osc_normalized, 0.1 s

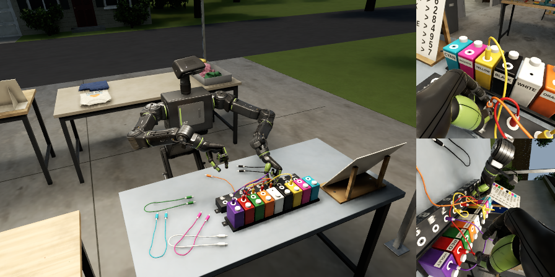R 647 -53 215, 68 14 -72, -20 98 0, 13, tips 15 27 124, 15 67 125, 6 43 74, -10 40 66, -22 39 59. L 675 197 62, 45 -44 -78, -70 -71 -1, 0, tips 16 -37 123, 16 -58 125, 6 -45 63, -10 -42 56, -22 -42 51. Base. Camera 1576 -479 935, -81 32 -49, 39 92 -4

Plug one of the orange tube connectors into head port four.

[0.002, 0.000, -0.001, 0.000, 0.000, 0.000, 0.74, 0.000, 0.000, 0.000, 0.000, 0.000, 0.000, 0.000, 0.000, 0.000, 0.000, 0.000, 0.000, 0.000, 0.000, 0.000, 0.000, 0.000, 0.000, 0.000, 0.000, 0.000, 1.00, 0.000, 0.000, 0.000, 0.000, 0.000, 0.000, 0.000, 0.000, 0.000, 0.000, 0.000, 0.000, 0.000, 0.000, 0.000, 0.000, 0.000, 0.000]
